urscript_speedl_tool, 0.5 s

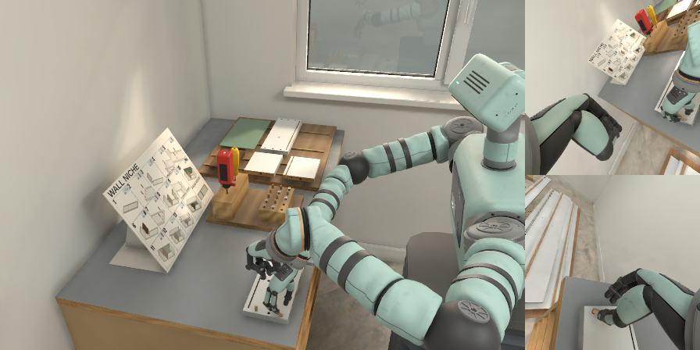R 30 852 758, 0 100 -1, -82 0 -58, 20, tips 12 23 105, 20 55 105, 6 56 105. L -10 648 653, 0 100 0, 82 0 -57, 0, tips 18 -37 68, 14 -41 105, 5 -36 62. Base. Camera 912, -1 52 85, 100 2 0

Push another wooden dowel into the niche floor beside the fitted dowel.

speedl(in_tool([0.000, 0.025, 0.017, 0.00, 0.00, 0.00]), a=5) # right
rq_move(190) # right
set_thumb([0.000, 0.000, 0.000]) # right
set_index([0.000, 0.000, 0.000]) # right
set_middle([0.000, 0.000, 0.000]) # right
speedl(in_tool([-0.001, 0.000, 0.000, 0.00, 0.00, 0.00]), a=5) # left
rq_move(255) # left
set_thumb([0.000, 0.000, 0.000]) # left
set_index([0.000, 0.000, 0.000]) # left
set_middle([0.000, 0.000, 0.000]) # left
set_base([0.000, 0.000, 0.000])
